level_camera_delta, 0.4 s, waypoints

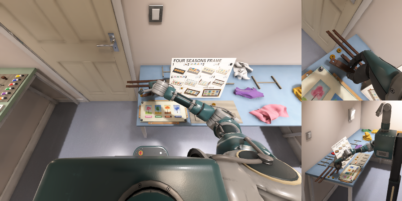R 9 630 400, -1 100 0, -23 0 97, 14, tips 15 30 124, 24 59 126, 7 60 125, -10 43 56, -22 42 51. Base. Head 0 62. Camera 1494, 0 88 47, 100 0 0

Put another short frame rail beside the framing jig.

R514539522500527499486t503524492i498486495m499491495r500500500l501499501
